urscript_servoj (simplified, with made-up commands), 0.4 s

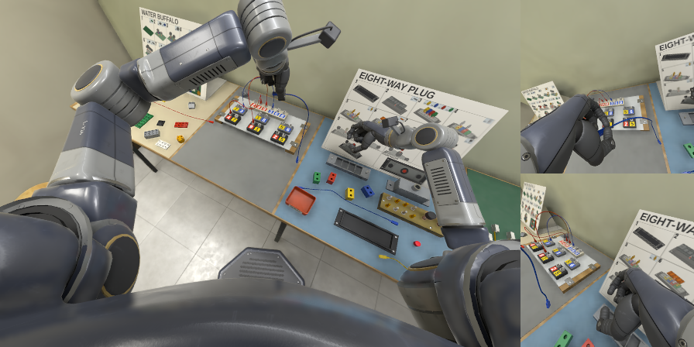R joints 70 51 -71 89 71 -62 13, 539 -268 150, 0 50 -87, 100 0 0, 13, tips 17 27 107, 17 67 108, 6 43 75, -10 40 66, -21 39 60. L joints 15 91 -70 90 57 -92 74, 533 -14 335, 0 -16 -99, -100 -5 1, 0, tips 18 -37 106, 19 -52 108, 6 -45 62, -10 -43 56, -22 -42 51. Torso joints 580. Base. Camera 100 5 661, 49 5 -87, 9 -100 0
right: servoj([1.2296, 0.8820, -1.2471, 1.5451, 1.2356, -1.0858, 0.2316])
right: rq_move(221)
right: set_thumb([0.017, 0.027, 0.107])
right: set_index([0.017, 0.067, 0.108])
right: set_middle([0.006, 0.043, 0.075])
right: set_ring([-0.010, 0.040, 0.066])
right: set_little([-0.021, 0.039, 0.060])
left: servoj([0.2678, 1.5888, -1.2211, 1.5789, 0.9973, -1.6106, 1.2966])
left: rq_move(255)
left: set_thumb([0.018, -0.037, 0.106])
left: set_index([0.019, -0.052, 0.108])
left: set_middle([0.006, -0.045, 0.062])
left: set_ring([-0.010, -0.043, 0.056])
left: set_little([-0.022, -0.042, 0.051])
set_torso([0.580])
set_base([0.000, 0.000, 0.0000])

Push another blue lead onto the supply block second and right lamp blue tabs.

right: servoj([1.2364, 0.8432, -1.2636, 1.5207, 1.2185, -1.0583, 0.1919])
right: set_thumb([0.018, 0.027, 0.106])
right: set_middle([0.007, 0.043, 0.075])
right: set_ring([-0.010, 0.039, 0.066])
right: set_little([-0.020, 0.039, 0.060])
left: servoj([0.2016, 1.6618, -1.1545, 1.4852, 1.0463, -1.6409, 1.2406])
left: set_thumb([0.019, -0.041, 0.105])
left: set_index([0.020, -0.046, 0.104])
left: set_ring([-0.011, -0.042, 0.056])
left: set_little([-0.021, -0.042, 0.051])
set_torso([0.581])
set_base([0.000, 0.000, -0.0002])
